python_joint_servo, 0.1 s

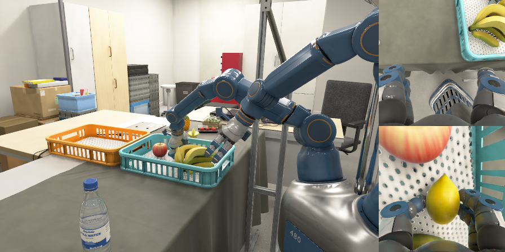R joints 25 48 -41 71 -1 45 99, 369 -664 44, -14 -29 -94, -81 -52 28, 46, tips 0 -34 115, 15 34 117, -15 34 117. L joints -46 33 11 113 125 -27 -36, 357 -217 222, 40 -39 -83, -70 -72 0, 115, tips 0 72 115, 15 -71 117, -15 -71 118. Torso joints 45. Camera 717 531 516, -31 -91 -26, -95 32 0
right.servo_j([0.435, 0.834, -0.722, 1.239, -0.021, 0.784, 1.731])
right.gripper.move(0.046)
right.move_thumb(0.000, -0.034, 0.115)
right.move_index(0.015, 0.034, 0.117)
right.move_middle(-0.015, 0.034, 0.117)
left.servo_j([-0.797, 0.571, 0.194, 1.969, 2.179, -0.470, -0.629])
left.gripper.move(0.115)
left.move_thumb(0.000, 0.072, 0.115)
left.move_index(0.015, -0.071, 0.117)
left.move_middle(-0.015, -0.071, 0.118)
torso.move(0.045)

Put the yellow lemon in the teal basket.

right.servo_j([0.434, 0.835, -0.721, 1.239, -0.021, 0.784, 1.731])
right.gripper.move(0.041)
right.move_thumb(0.000, -0.033, 0.115)
left.move_index(0.015, -0.071, 0.118)
left.move_middle(-0.015, -0.071, 0.117)
